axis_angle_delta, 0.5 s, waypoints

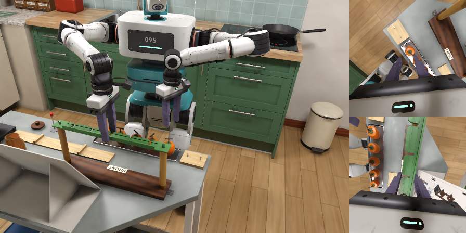R 564 -27 207, -1 4 -100, 100 -9 -1, 44. L 365 149 168, 0 1 -100, 84 -54 -1, 43. Base. Camera 1328 354 806, -83 -17 -53, -22 98 3

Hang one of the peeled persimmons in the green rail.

right position: 0.0 0.0 -0.1; rotation: -0.98 0.21 -0.01 0.5; gripper: 3.4
left position: 0.4 -8.0 -4.9; rotation: -0.05 -0.02 1.00 10.6
base: 0.0 0.0 0.0
